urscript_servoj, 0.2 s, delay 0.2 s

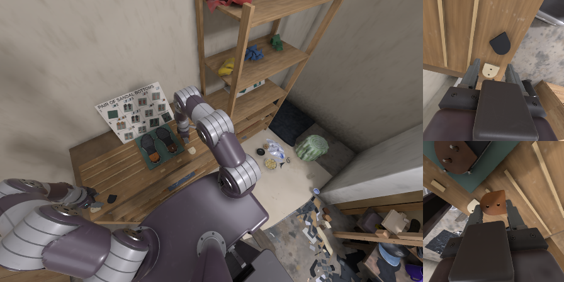R joints -1 59 24 72 0 25 -58, 505 -175 88, 0 -1 -100, 85 -53 1, 53. L joints 31 55 33 67 -1 25 -112, 437 422 78, 0 0 -100, -99 -13 0, 58. Torso joints 849. Base. Camera -2 -22 910, 41 -29 -86, -56 -83 1
servoj([-0.0117, 1.0252, 0.4207, 1.2619, 0.0048, 0.4301, -1.0090]) # right
rq_move(110) # right
servoj([0.5358, 0.9544, 0.5803, 1.1687, -0.0187, 0.4308, -1.9544]) # left
rq_move(97) # left
set_torso([0.849])
set_base([0.000, 0.000, 0.0000])

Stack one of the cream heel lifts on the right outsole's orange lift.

servoj([-0.0975, 1.0375, 0.3963, 1.2276, 0.0118, 0.4754, -1.4441]) # right
rq_move(137) # right
servoj([0.6166, 0.9967, 0.5481, 1.1201, -0.0357, 0.4608, -2.1775]) # left
set_base([0.000, 0.000, 0.0001])
